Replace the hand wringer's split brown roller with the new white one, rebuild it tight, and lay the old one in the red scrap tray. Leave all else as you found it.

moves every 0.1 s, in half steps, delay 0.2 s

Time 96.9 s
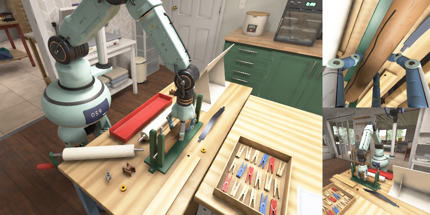C536 R525635397500600501582501443058t500455647i528517647m472517647e471508419

Rt500516497i489493494m511493494
Rt500523494i482488489m518488489
Rt500524493i481487489m519487489
Rt500525493i484486491m516486491
Ri488487493
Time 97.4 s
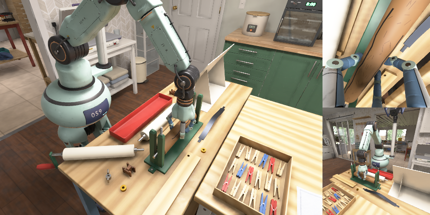C536 R525636397500600501582500443041t500457647i516515643m485515643e471508419

hold
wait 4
R498492500
hold
hold
hold
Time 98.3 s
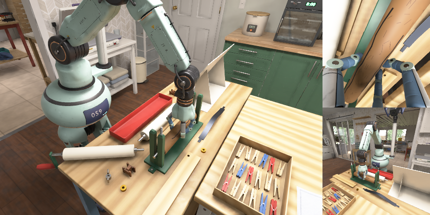C536 R525635396500600501582500443039t500457647i513515642m487515642e471508419

R500478500
R500458500
R500444500
R500434500
R500430500
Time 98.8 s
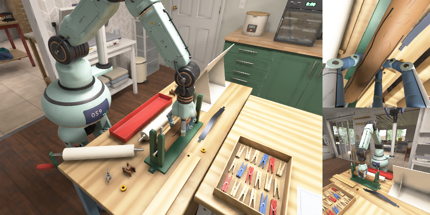C536 R525628396500600501582500443039t500457647i513515642m487515642e468504421

R500432500
R500434500
R500434500
R500434500
R500436500
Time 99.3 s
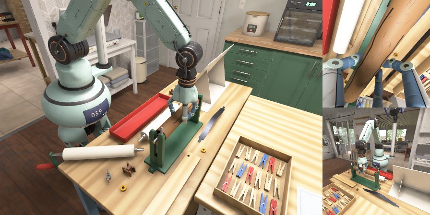C536 R525612396500600501582500443038t500457647i513515642m488515642e461496424

R500436500
R497438503
R487448515
R475462528
R455484548
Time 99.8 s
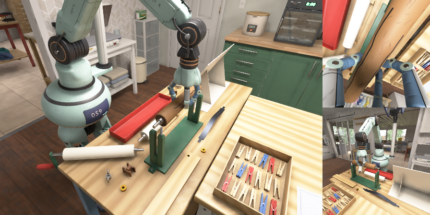C536 R525596397500600501582500443038t500457647i513515642m488515642e454490428

R439502566
R430516574
R428526575
R432534572
R435540569
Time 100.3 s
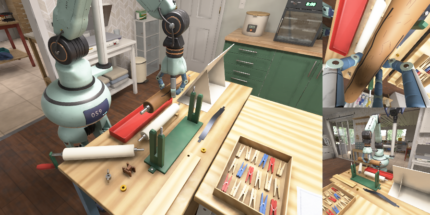C536 R510596413501600500582500443038t500458647i513515642m488515642e442481436

R435550569
R438556564500502502500
R444564561
R450570554
R461572539
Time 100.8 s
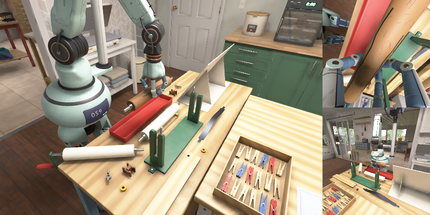C536 R493611431500600500582500443038t500458647i512515642m488515642e440480441

R473566526
R485552516
R493534508
R497516503
hold
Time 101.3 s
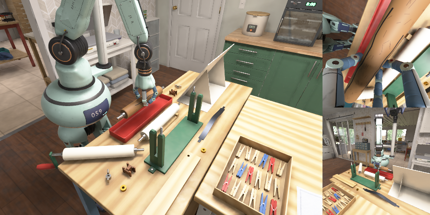C536 R485629439500600500582500442038t500458647i512515642m488515642e453486441

hold
hold
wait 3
R500498500
R502500500
hold
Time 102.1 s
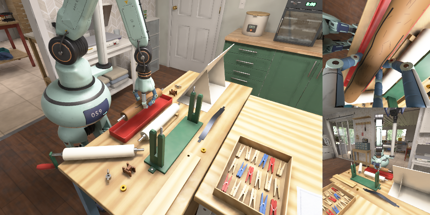C536 R485631440500600500582500443038t500458647i512515642m488515642e454486441

hold
hold
R502510500
R503528497
R503540497502498500500
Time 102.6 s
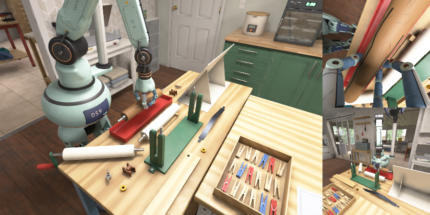C536 R485633439500600500582500443038t500458647i512515642m488515642e455488441

R502542500
R500534500500500500500
R500522500
R500514500
R498514500t500524494i491488494m509488494
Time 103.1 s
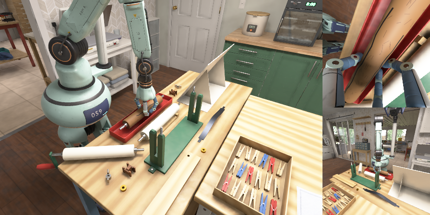C536 R486643439500600500582500443038t500458647i512515642m488515642e465495439

R498510500t500517496i499493498m502492498
Rt500505499i514502503m486501503
Rt500497500i526508504m474508504
Rt500496500i527508504m472509504
Rt500495500i522508501m477508501
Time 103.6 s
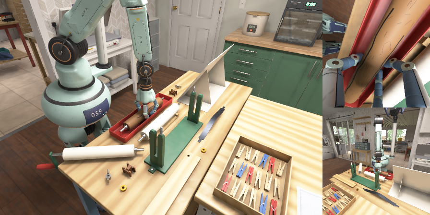C536 R486645439500600500582500443053t500457646i524518645m477518645e467497439

Rt500498500i513505500m491503500
Ri509503500m497501500
R502498500
R502484500i503502500m501500500
R500466500t500494500i506506500m495503500
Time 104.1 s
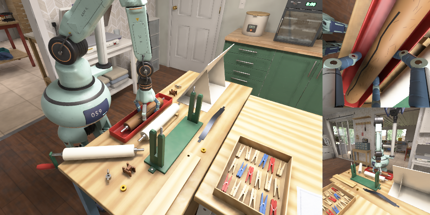C536 R485644439500600500582500443081t500453646i545523646m458523647e467497439

R498450500m495503500
R503442497i500502500m497502500
R521446485i496499500
R539456473i496498500
R561468458i497498500
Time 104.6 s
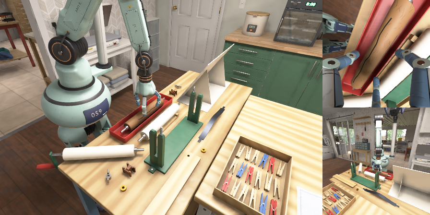C536 R487632438500600500582500443091t500448646i548528647m454526647e456488440

R577478447
R575496449
R563510458
R539518471
R519520486
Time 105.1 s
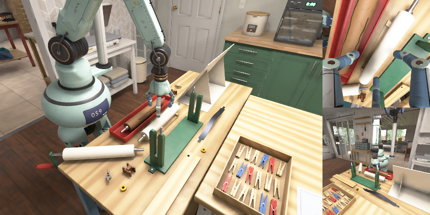C536 R505628426499600501582501443089t500447646i546526647m454526647e460492435

R507512494
R502504500
hold
hold
hold
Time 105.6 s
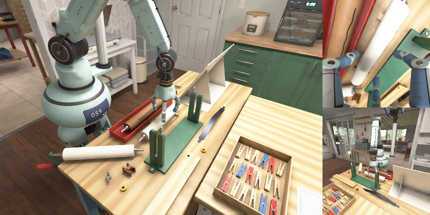C536 R508631424500600501582501443089t500447646i546526647m454526647e463494433

R500516498
R500532498498500500500
R502540498
R500542500
R500534500
R500524500t500506500i495497500m505497500
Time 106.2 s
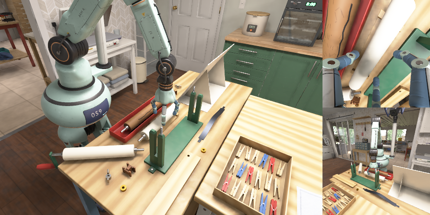C536 R508638423499600500582500443089t500447646i546526647m454526647e468499432

R500518500t500512500i489494500m511494500
R500514500t500512500
R500508500t500512500i490494500m510494500
Rt500498500i490494500m510494500
Ri490494500m511494500
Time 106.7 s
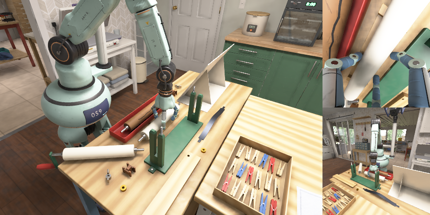C536 R508643424499600500582500443069t500457647i536521647m464521647e471502431

Ri499500500m511494500
Rt500502500i499500500m502499500
Rt500511498i491494496m507495496
Rt500519496i481488492m515490492
Rt500523494i477486489m521486488
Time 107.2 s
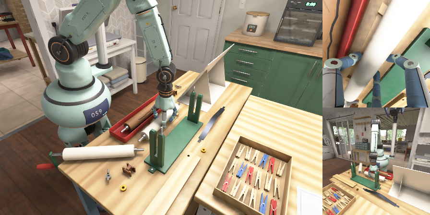C536 R508644423500600500582500443057t500455647i529517647m474516647e471502431

Ri484487492m517486491
Rt500526493i489486494m511486493
Rt500524494i493486496m507486496
Ri494486496m506485496
Ri494485495m506484495
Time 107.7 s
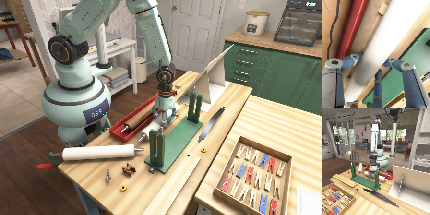C536 R508644424500600500582500443041t500456646i515514643m485514643e471502431

Ri494484494m506483494
hold
Ri495484494m505483494
R498496500
R498482500i496484495m504483495
R500462500
R502432500t500526493i498484495m503483495
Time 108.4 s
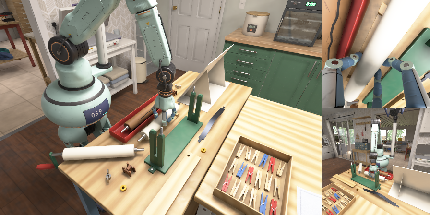C536 R508643423500600500582500443041t500455647i516513644m485513644e470502431

R502408498
R503396493
R506392489i499483496m502483495
R513394483
R517394474498500502500
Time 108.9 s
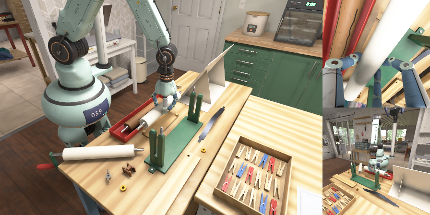C536 R509619422500600500582500443041t500455647i516513644m485513644e455489435

R523400462
R531412453497502505500i500483496m501483496
R540428438497500505500
R544450427497500503500
R544476427497500503500
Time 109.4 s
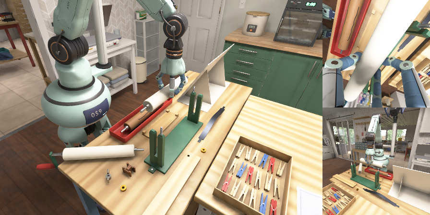C536 R516595411498600498582500443041t500455647i517512644m485512644e448484434

R538496437
R527510455
R515514476498500500500
R506508491
hold
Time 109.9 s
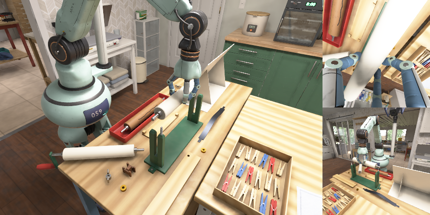C536 R525595396496600496582501443041t500454647i517512644m485512644e456491428

hold
hold
hold
R500512500
R500528500502502500500
R500538498
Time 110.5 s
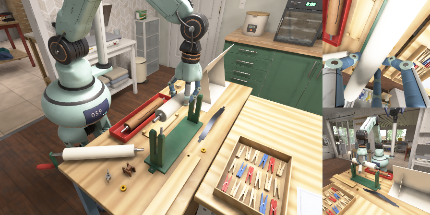C536 R525595396497600495582500443041t500454647i517512644m485512644e456491428

R500540498
R500532502
R503522503
R503518503502500500500
R501518504
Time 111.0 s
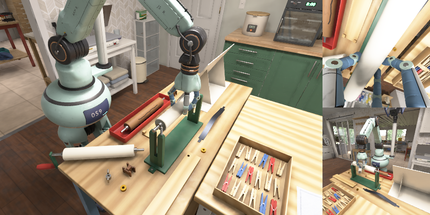C536 R526606396497600496582500442041t500454647i517512644m485512644e460495426

R498518500505500497500
R498522498507500494500
R498532498505500497500
R500540500
R500548500
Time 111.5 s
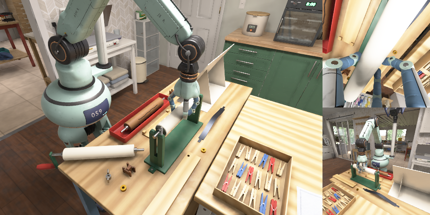C536 R526613396500600500582500442041t500454647i517512644m485512644e463498423

R498552500
R498554500
R498550500
R498540500
R498526500
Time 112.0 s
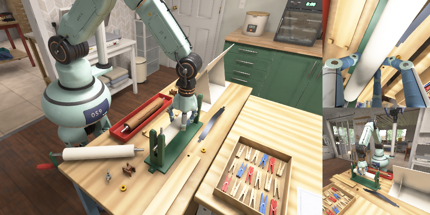C536 R525628396500600500582500442041t500454647i517512644m485512644e469505420

R500516500
R500514500t500521495i497491497m502491497
R500508500t500507499i500496499m500496499
Rt500499500i501500500m499500500
Rt500497500i503501500m497501500
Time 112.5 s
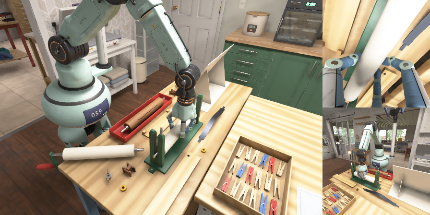C536 R525635396500600500582500442042t500454647i517513644m485513644e471508419

R498500502t500495500i505502500m495502500
Rt500485499i527513501m472513501
Rt500488500i532515501m467514501
Rt500497500i522510501m476510501
R500496498t500506500i506503500m492503500
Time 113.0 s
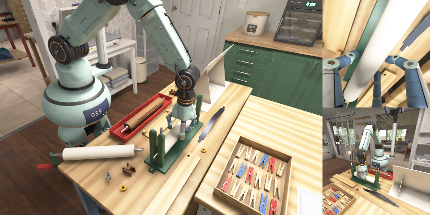C536 R525635396500600500582501442090t500439647i543525646m458525646e471508419

R500480498t500509500m501499501
R500462500t500503500i498498501
R500444500t500506500i492495500m508495500
R498432500500502500500t500501500i501500500m499500500
R487418497500506500500
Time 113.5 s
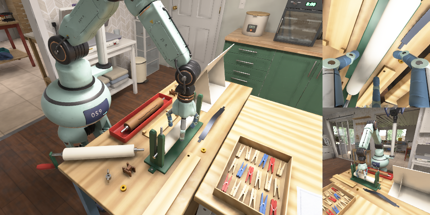C536 R525628396500600500582500442085t500448647i543525647m457525647e468504421

R472408492500510500500t500498500
R448416485500518500500
R424432479500526502500
R409454475500532502500
R400476472500536502500
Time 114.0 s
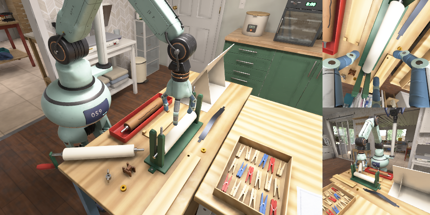C536 R514606393500600500573500432088t500448647i545526646m455526647e453490424

R396492471500536502500
R395504469500536502500
R395516469500536502500
R396524471500534502500
R396528471500532502500
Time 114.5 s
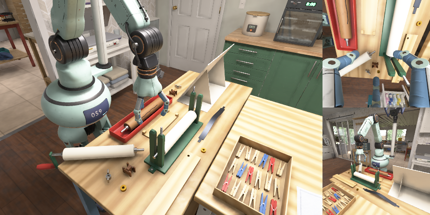C536 R486604385500600501546500411089t500448647i545526646m455526647e437482425

R398534473498532502500
R402540472498528500500
R404546473498526500500
R406554473500524502500
R413560476500520502500
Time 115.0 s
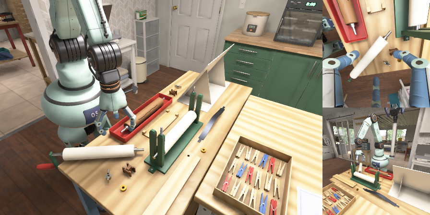C536 R456616377501600501517500401089t500448647i545526646m455526647e430481420

R428564481498514502500
R443562484
R465552489
R485536495
R496520499
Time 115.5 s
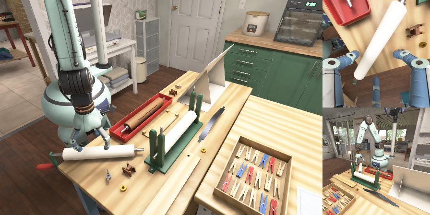C536 R441630372500600501509501400089t500448647i545526646m455526647e429488405

hold
hold
hold
R500500500500502500500
hold
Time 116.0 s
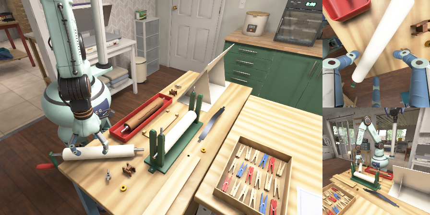C536 R440633372500600500509500400089t500448647i545526646m455526647e430489403

R500500500500500500500
hold
R500502500
R500514500
R500528502
R500538502
R500542500
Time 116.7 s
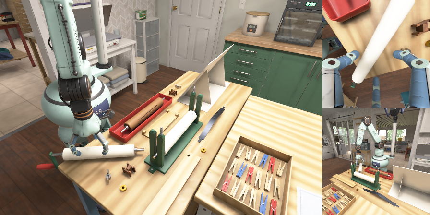C536 R440636372500600500508500400089t500448647i545526646m455526647e431491401

R500534500
R500524500t500506500i495497500m505497500
R500518500t500512500i489494500m511494500
R500514500t500512500
Rt500512500i490494500m510494500
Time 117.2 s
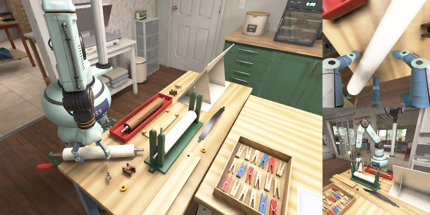C536 R440644372500600500508500400083t500451647i543525646m457525647e434497394

Rt500499500i490494500m510494500
Ri490494500m511494500
R500502498i502501500m511493500
Rt500503499i500499499m502498499
Rt500513497i488492495m510493495
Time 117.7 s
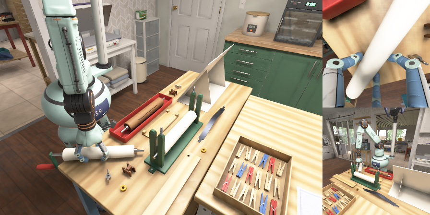C536 R440645372500600500508500400058t500455647i529517647m472517647e434498393

Rt500523494i475485489m521486488
Rt500528491i471482485m527482483
Rt500528491i480483489m521482487
Rt500532490i488483493m512482492
Rt500530491i493483495m507482495
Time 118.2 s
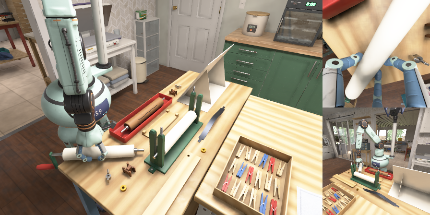C536 R440645372500600500508500400039t500457646i513515641m488515641e434498393

Ri493481494m507481494
Ri493480492m507480492
hold
Rt500530490i494480492m505479492
Ri495480493m504479493
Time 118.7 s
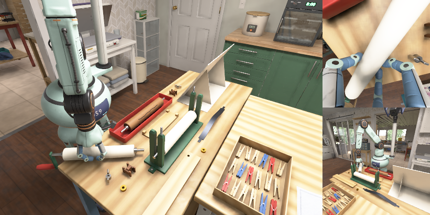C536 R440645372500600500508500400038t500457647i513515643m488515642e434498393

R500496502
R500480502i497480494m503479494
R504460501500498500500t500531491i485485489m514485489
R522438506500492500500
R543418509500484500500
R561416516500478500500
